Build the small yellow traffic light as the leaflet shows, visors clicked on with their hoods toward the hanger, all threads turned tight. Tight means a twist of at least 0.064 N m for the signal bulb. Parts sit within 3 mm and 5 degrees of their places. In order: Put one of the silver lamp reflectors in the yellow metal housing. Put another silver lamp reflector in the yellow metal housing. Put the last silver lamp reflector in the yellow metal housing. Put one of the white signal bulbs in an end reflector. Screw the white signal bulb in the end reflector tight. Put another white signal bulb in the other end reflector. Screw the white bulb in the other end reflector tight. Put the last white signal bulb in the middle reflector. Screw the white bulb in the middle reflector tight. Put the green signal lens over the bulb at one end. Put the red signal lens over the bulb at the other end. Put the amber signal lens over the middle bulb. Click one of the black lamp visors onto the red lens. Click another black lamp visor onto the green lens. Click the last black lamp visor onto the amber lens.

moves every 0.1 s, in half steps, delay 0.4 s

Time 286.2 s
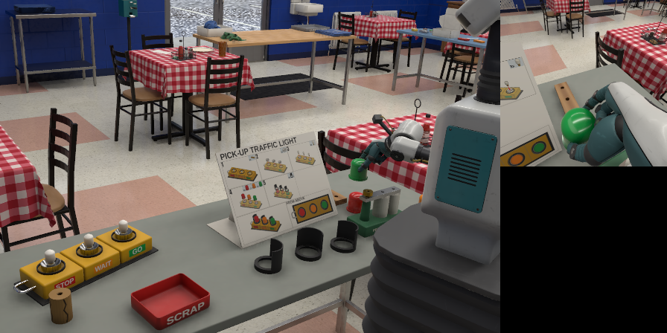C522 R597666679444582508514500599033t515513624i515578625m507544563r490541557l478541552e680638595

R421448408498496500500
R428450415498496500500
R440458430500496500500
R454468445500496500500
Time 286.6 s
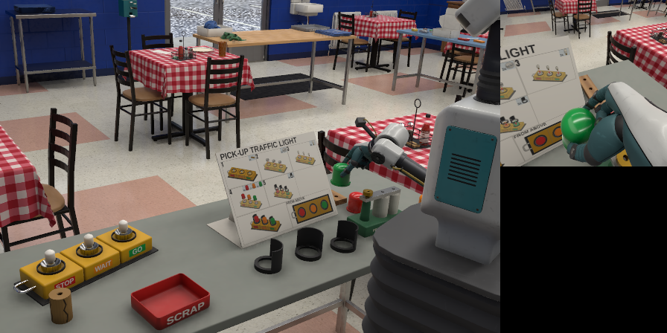C522 R577661656443582507511499599034t515513624i515578625m507545563r490542556l478542551e654659578

R470476463
R486488481
hold
hold
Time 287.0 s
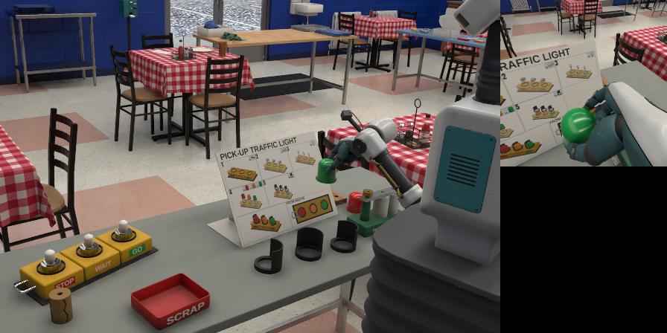C522 R565653643443582505509500600034t515513624i515578625m507545563r490542556l478542551e634663567

hold
hold
R498498496
R498500496
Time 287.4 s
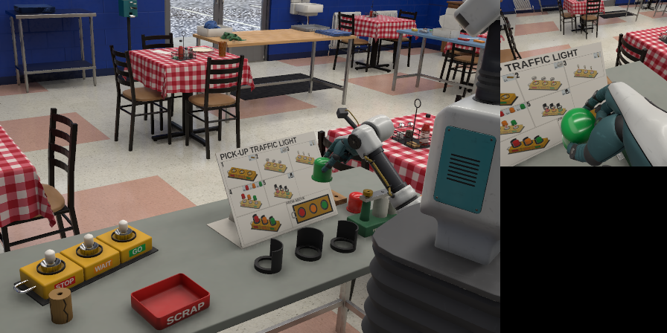C522 R562651639443582505508500600034t515513624i515578625m507545563r490542556l478542551e625663562

hold
R500498498
hold
hold
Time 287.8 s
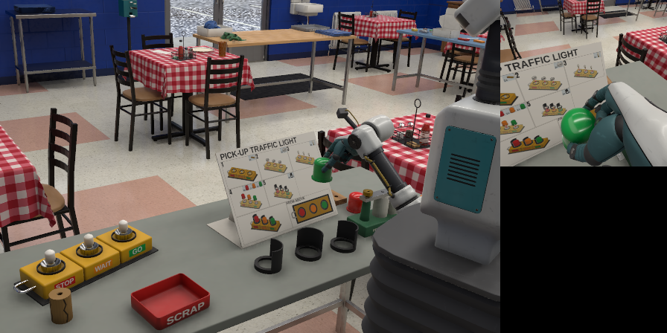C522 R562652639443582505508500600034t515513624i515578625m507545563r490542556l478542551e625663562

hold
B505506505
B513515515
B523526525
B530535533
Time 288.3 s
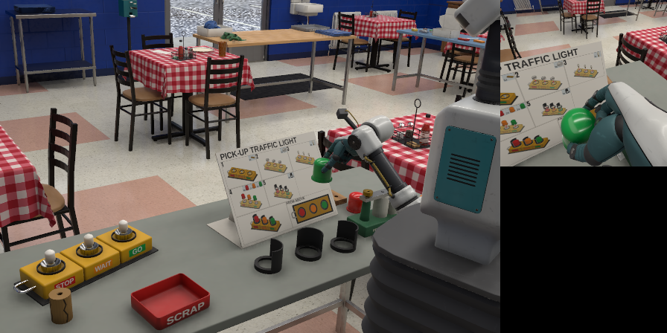C522 R562652639443582504508500600034t515513624i515578625m507545563r490542556l478542551e625663562

B536542540
B539546544
B540547545
B537544542
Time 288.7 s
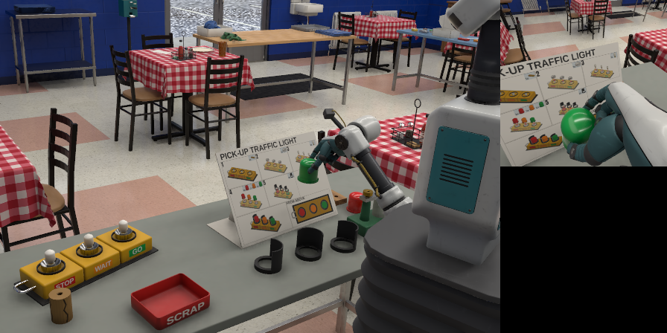C522 R541651633442582501501500600034t515513624i515578625m507545563r490542556l478542551e607663559

B533539538
B527532531
B519522522
B510511511
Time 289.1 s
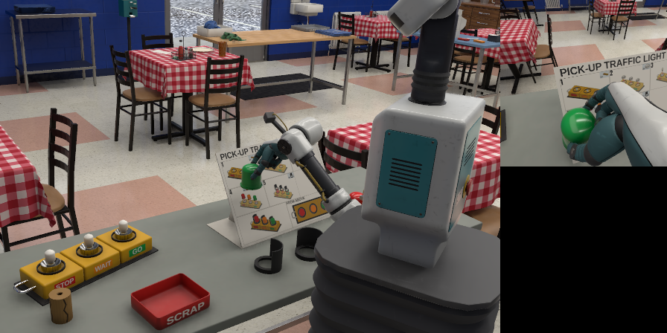C522 R503652620443582494490500599034t515513624i515578625m507545563r490542556l478542551e583663555

hold
hold
hold
hold
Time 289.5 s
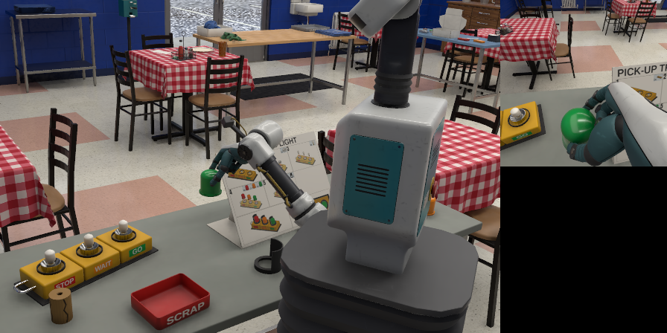C522 R478652607444582490482500598034t515513624i515578625m507545563r490542556l478542551e562663550

hold
hold
hold
hold
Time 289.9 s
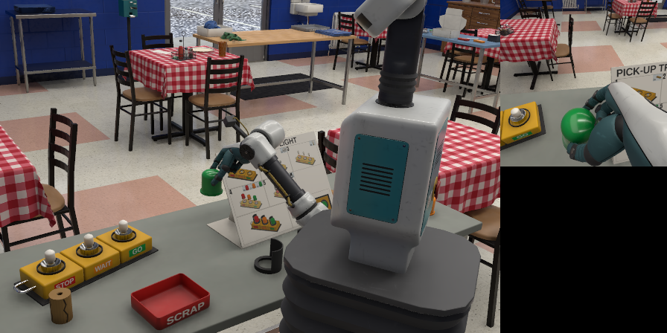C522 R480652608443582489482500598034t515513624i515578625m507545563r490542556l478542551e560663550

hold
hold
R496498496
R475502497
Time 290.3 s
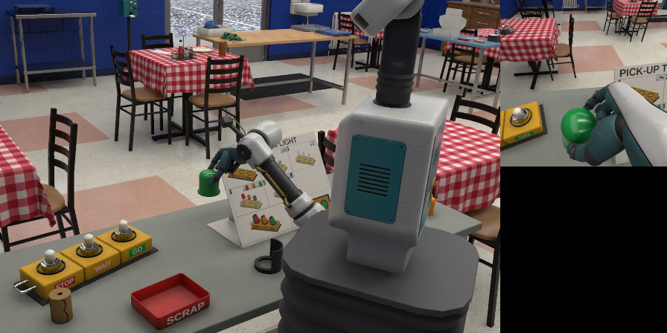C522 R478652607444582489482500598034t515513624i515578625m507545563r490542556l478542551e560663549

R451510497
R423518499
R401526499500498500500
R385528499
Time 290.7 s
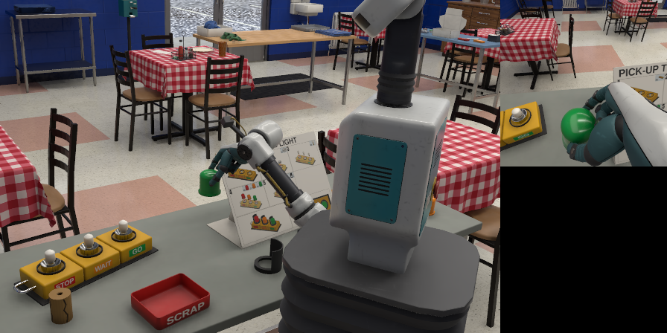C522 R478652608444582489482500598034t515513624i515578625m507545563r490542556l478542551e560663549

R381530499
R379530497
R379530497
R381528497502498502500
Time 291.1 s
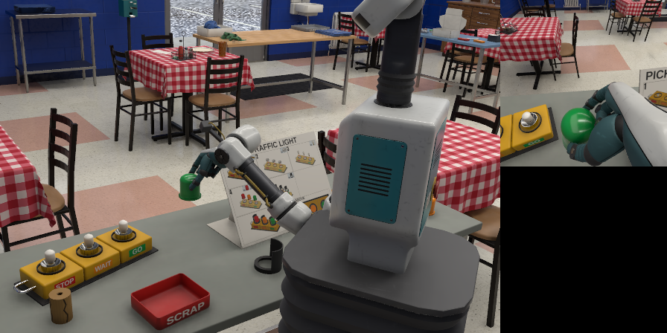C522 R459658608444582488481501598034t515513624i515578625m507545563r490542556l478542551e546658546

R385530499
R401536499
R419542499
R445550498
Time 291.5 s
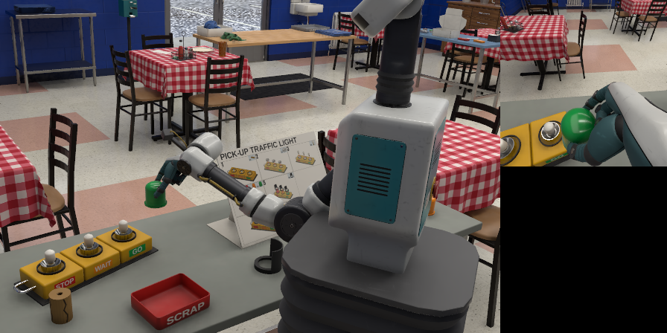C522 R434664608444582488480500598034t515513624i515578625m507545563r490542556l478542551e531649547

R473556497
R496554498
R504542500
R502522498
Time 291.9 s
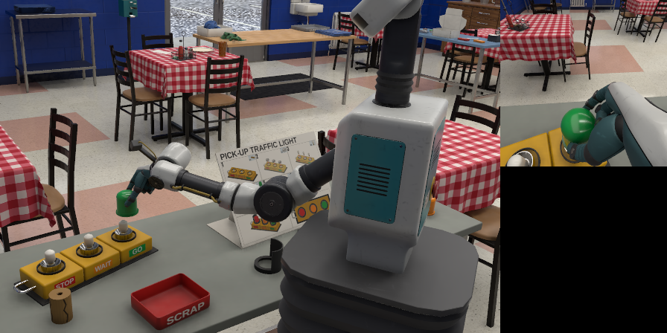C522 R417673609444582488479500598034t515513624i515578625m507545563r490542556l478542551e520638551

R502508498
hold
hold
hold
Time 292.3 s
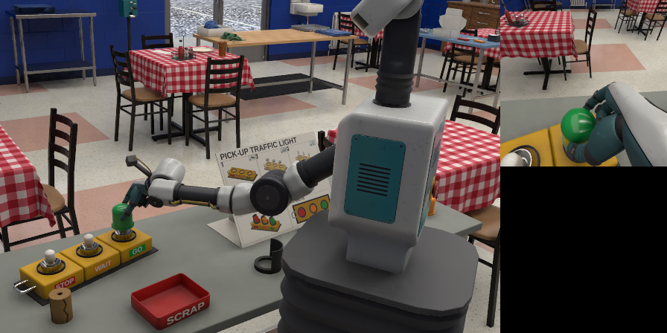C522 R416683609444582488480500598034t515513624i515578625m507545563r490542556l478542551e520637552

hold
hold
hold
R502494498
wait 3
R502498498
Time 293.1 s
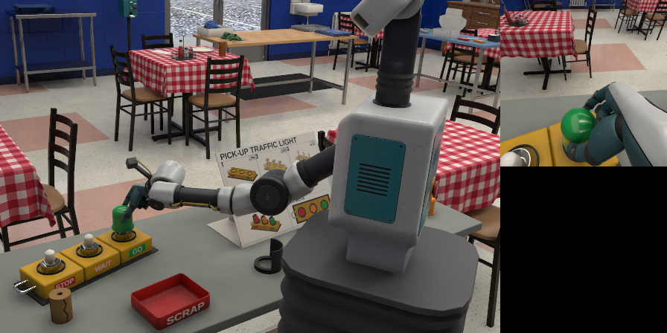C522 R416683609444582489480500598034t515513624i515578625m507545563r490542556l478542551e520637553

R504504498
R504508498
R504510498
R502508498
R502506498
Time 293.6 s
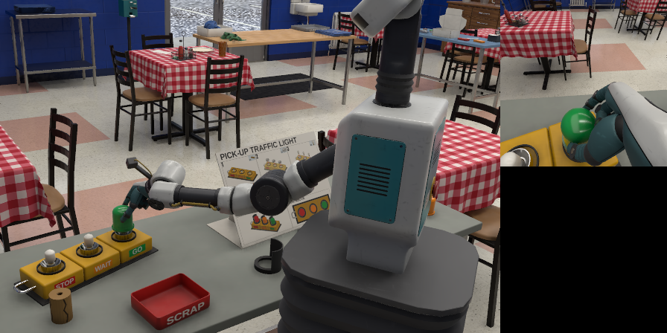C522 R417684609444582489480500598034t515513624i515578625m507545563r490542556l478542551e520637553

R502506498
R502508498
R502508498
R502508498
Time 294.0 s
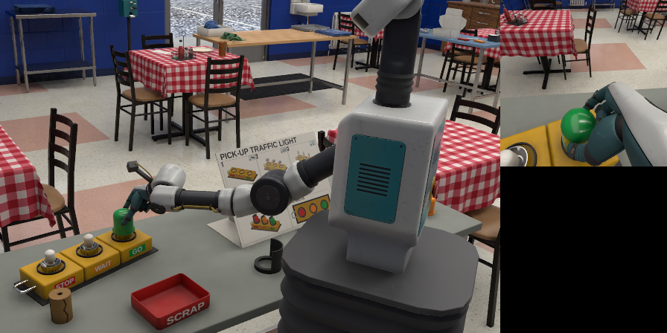C522 R417686609444582489480500598034t515513624i515578625m507545563r490542556l478542551e520637553

R502508498
R502508498
R502510498
R502506498
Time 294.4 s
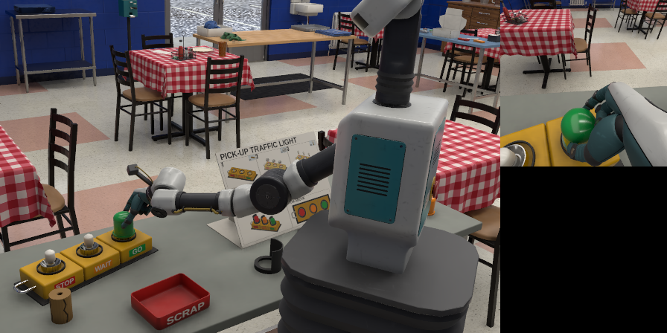C522 R417688609444582489480500598034t515513624i515578625m507545563r490542556l478542551e520636553

hold
R502500496
hold
hold
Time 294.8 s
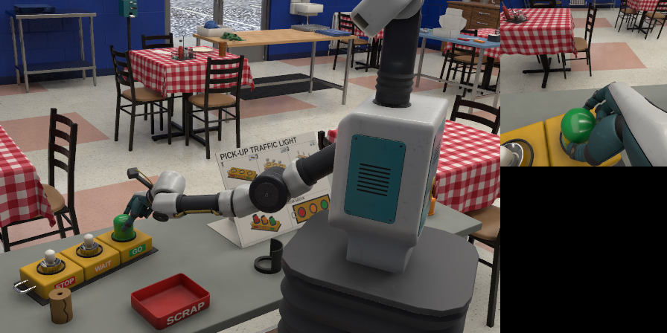C522 R417691609444582489480500598034t515513624i516578625m507545563r490542556l478542551e519635554

Rt501514499i501485498
Rt500505500i500494500
R502498498t500499500i500501500
Rt499497500i500503500
Rt499496500i500505500
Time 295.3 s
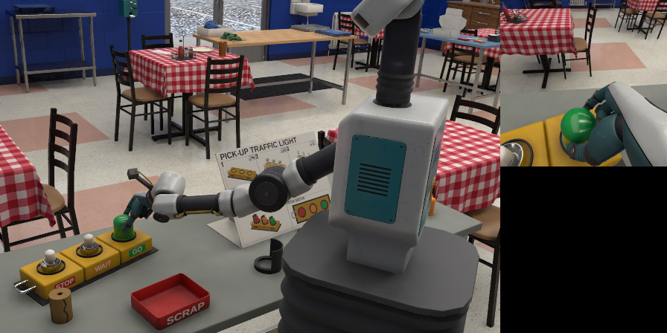C522 R417691609444582489480500598034t515513624i516578625m507545563r490542556l478542551e519635554

Rt499489500i500513500m500499505r500498503l500499503
Rt500492500i500511500m500499506r500498506
Rt500495500i500507500m500500506r500498506l501497504
Rm500500506r500500503l501499504
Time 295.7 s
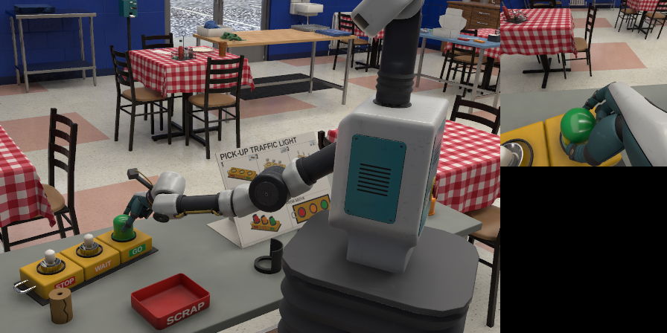C522 R417691609444582489480500598037t516511624i516580625m507545563r490542556l478542551e519635554

Rm500500505r500500502l500500503
R502492496m500500504r500500502l500500503
R502472496
R502446500r500500502l501499502
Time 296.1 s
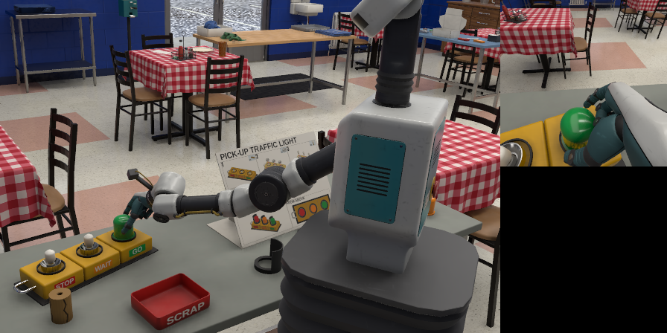C522 R417691609444582489480500598051t515502624i515591626m507544568r490540561l478540554e519635554

R512416515500504500500r500500502
R528400531500508498500r500500502
R546398555500514496500
R560412572500518496500
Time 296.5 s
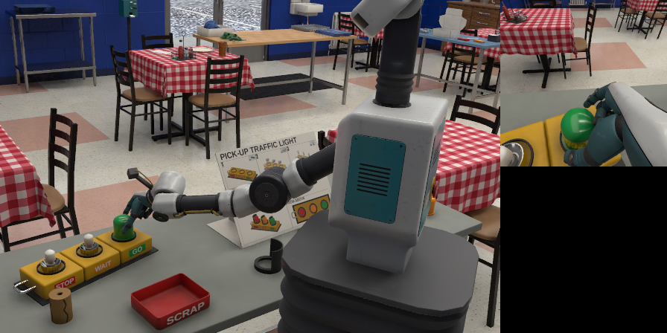C522 R417690609444582489480500598051t515502624i515591626m507544573r490540564l478539558e519636554

R567418581500520496500
R568418585502522496500
R568414585501522494500
R568416583501522494500
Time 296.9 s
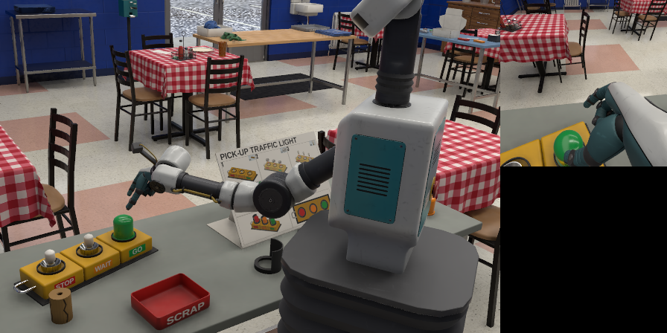C522 R423670617444583492487500599051t515502624i515591626m507544574r490540566l479539559e523639556

R568416583500522496500
R568418583500522496500
R576428582500524496500
R586442581499526494500
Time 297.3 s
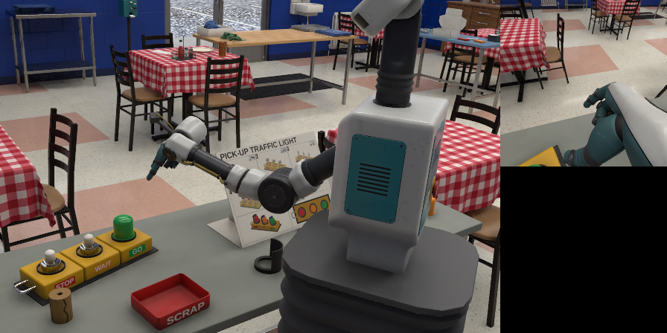C522 R437654635446584501502500600051t515502624i515591626m507544574r490540566l479539559e525638566

R597466578499526494500
R607480577499528494500
R613494572499528494500
R612496570499528494500
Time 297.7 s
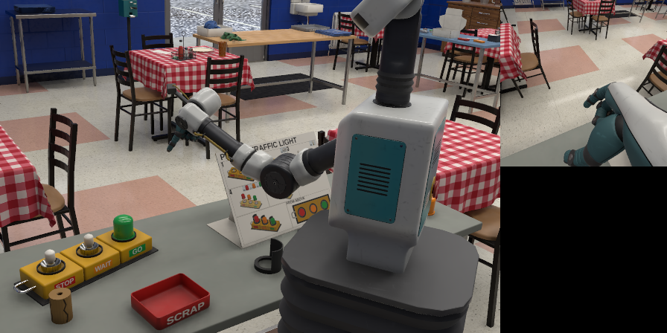C522 R452639652449586509518501598051t515502624i515591626m507544574r490540566l479539559e528633577

R612498570499528494500
R612496570497528494500
R614496564498528496500
R619494559498528496500
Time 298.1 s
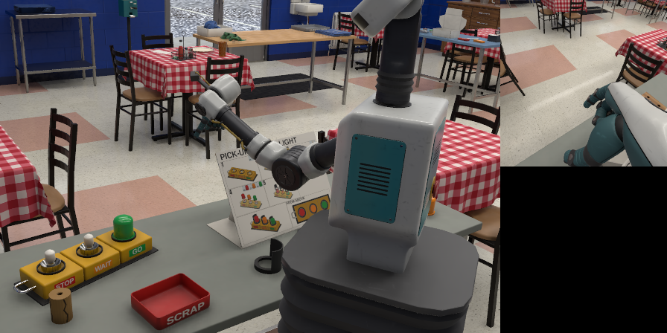C522 R471636666454587516534501594051t515502624i515591626m507544574r490540566l479539559e536633586

R626496548497528494500
R629494538497528494500
R628496532497528494500
R630496532496530496500
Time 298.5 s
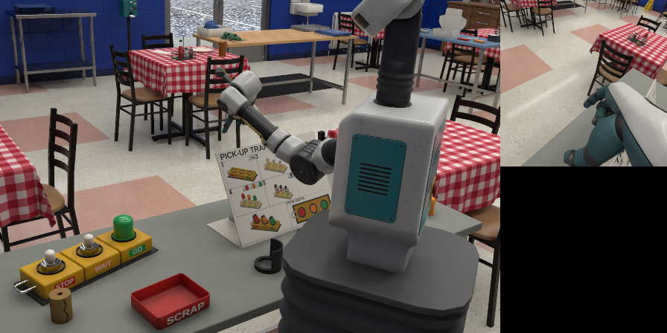C522 R497637682462589524554501584051t515502624i515591626m507544574r490540566l479539559e553632598

R630496532496530496500
R628498530496528496500
R625518522495526494500
R620540515496526496500
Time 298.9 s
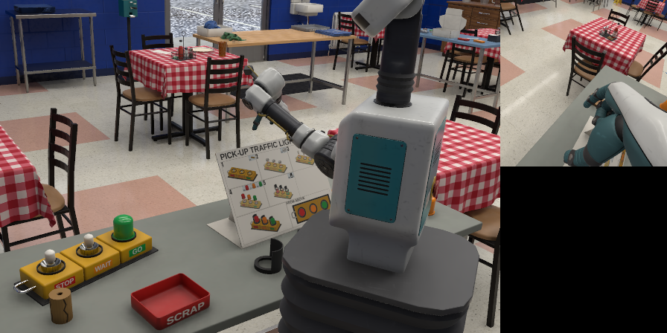C522 R520637690469591528567500574051t515502624i515591626m507544574r490540566l479539559e566631604

R609562504498524496500
R598578497498522496500
R590586492496520498500
R589588490496520498500
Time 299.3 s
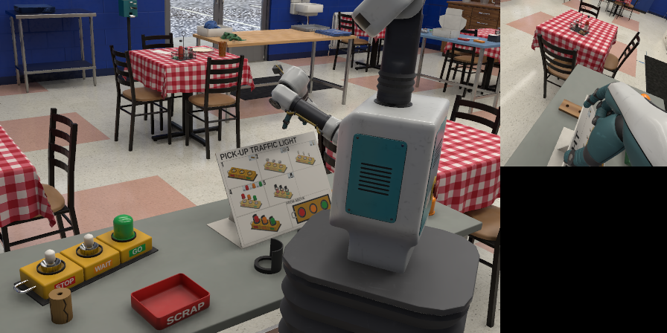C522 R550640697478593531582500557051t515502624i515591626m507544574r490540566l479539559e594621610

R593590490496520498500
R595592489496520498500
R595590489496522498500
R591588490496520498500
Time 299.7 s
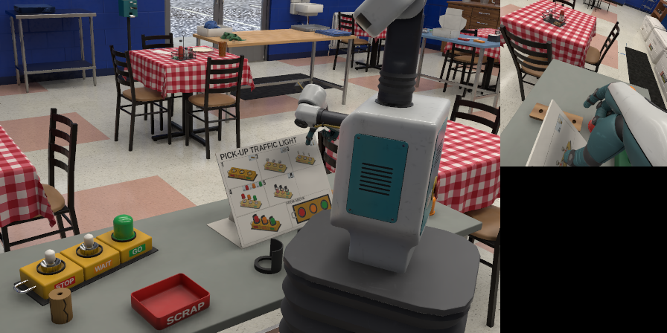C522 R567654697483593532589500546051t515502624i515591626m507544574r490540566l479539559e609612610

R580576491496518498500
R565562491498514498500
R547544491498510498500
R531528492500506498500
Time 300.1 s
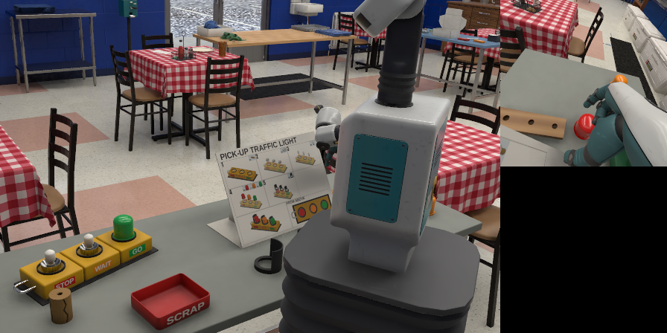C522 R586673696489594532595500533051t515502624i515591626m507544574r490540566l479539559e616606609

R518512496500504498500
hold
hold
hold
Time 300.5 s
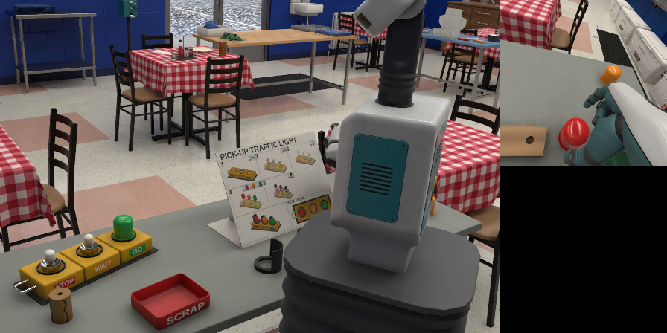C522 R600687694492595530597501523051t515502624i515591626m507544574r490540566l479539559e617617605

R500496496
hold
hold
R498494496
hold
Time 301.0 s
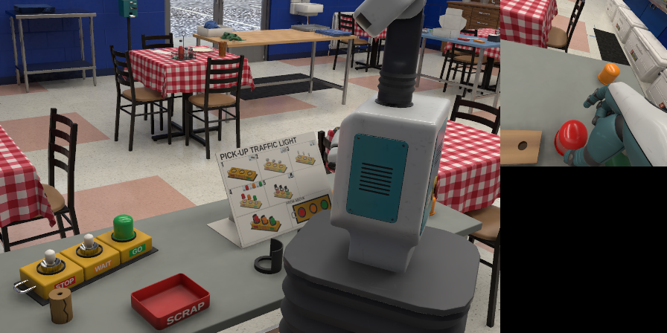C522 R602689694494595530598500521051t515502624i515591626m507544574r490540566l479539559e616619604

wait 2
R500512496
R500528496
R500544496
R500548496
R499546494
R498534496
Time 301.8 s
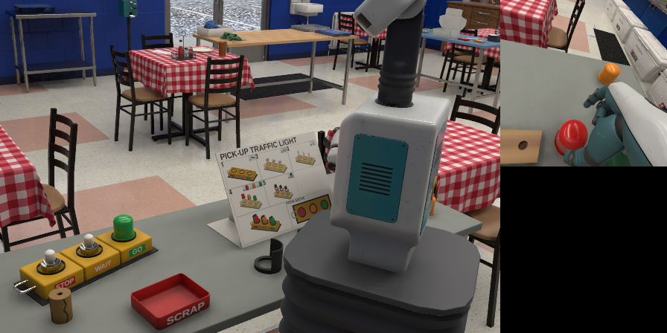C522 R602690694494595530598500521051t515502624i515591626m507544574r490540566l479539559e615621603

R498516498
hold
hold
R500494496
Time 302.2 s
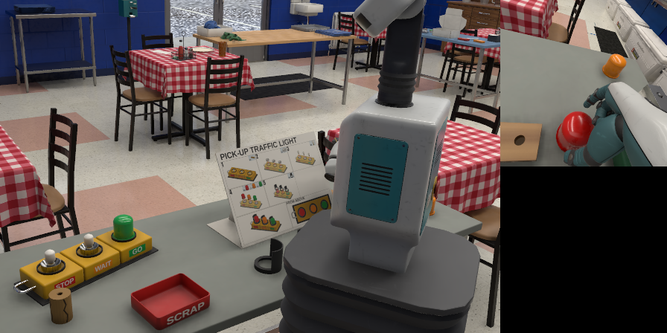C522 R602701694494595530598500521051t515502624i515591626m507544574r490540566l479539559e607633600

hold
Rt500512500i500489500
hold
Rt500511500i500490500
Rt500499500i500499500
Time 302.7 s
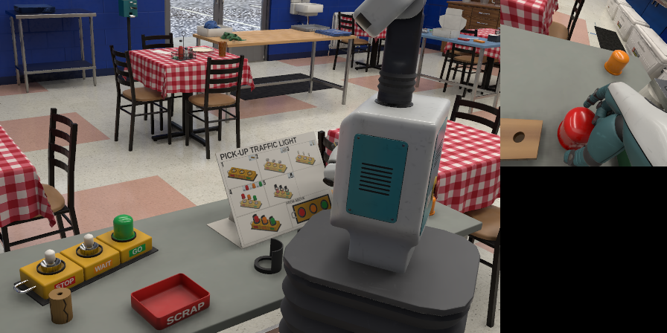C522 R602703694494595530598500521051t515502624i515591626m507544574r490540566l479539559e606633599

Rt500503500i500495500r500500499
Rt501510499i501488499m500500497r500500497l500500498
Rt501518498i501483498
Rm500500497r500500497l501500497
R500480498t501519497i501482497m500500497r500500497l501501497
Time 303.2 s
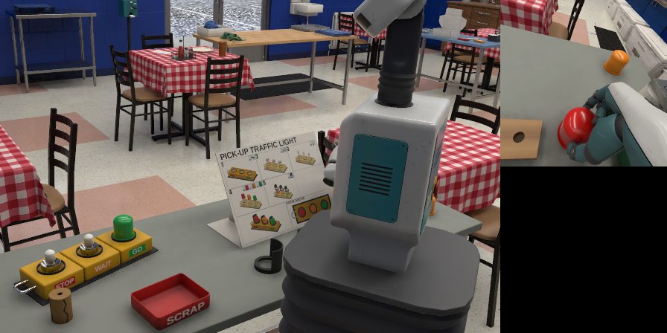C522 R602703694494595530598500521037t515511625i515582626m507544574r490540566l479539559e606633599

R502454498m500500497
R493424507504498500500i502481497m500500497r500500497l500500498
R474404521508490497500m500500497r500500497l500500498
R458392539511484493500
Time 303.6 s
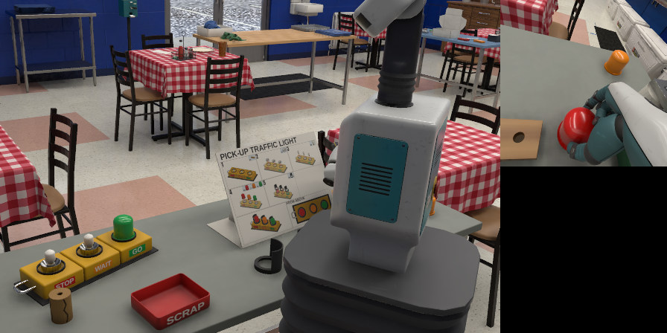C522 R602703694494595530598500521034t515513625i515580626m507544571r490540563l479539557e606633599

R447388552513478490500m500500497r500501497l500501498
R442386557517476488500
R446386554519478486500m500500497l500501498
R453380550519480486500
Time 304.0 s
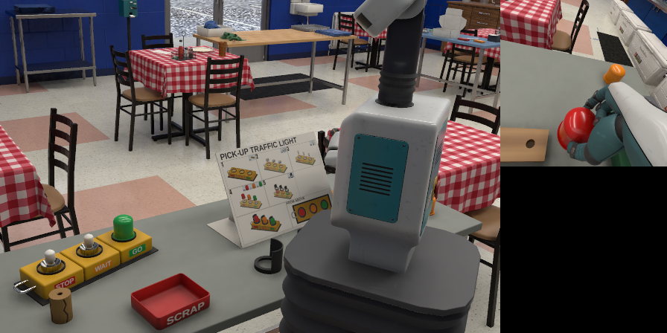C522 R599688698493594533597498525033t515514624i515580626m507544567r490540559l479539554e613625603

R460376543518482484500m500501498r499501499l500501499
R466370538520484484500
R470368534520486482500
R477366529520488482500r500502499
